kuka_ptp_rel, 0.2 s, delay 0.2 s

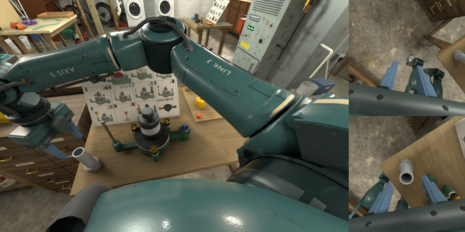R joints 102 -8 -99 73 -76 83 26, 425 122 153, 1 0 -100, 80 -60 0, 60. L joints 126 83 -102 115 -75 110 -129, 339 391 265, 0 0 -100, 29 -96 0, 36. Torso joints 358. Base. Head -31 47. Camera 98 -41 486, 59 -35 -73, -51 -86 0

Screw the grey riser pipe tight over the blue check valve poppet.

R: PTP_REL {A1 -1.87, A2 0.08, A3 -1.54, A4 1.02, A5 -1.53, A6 -1.99, A7 0.84}
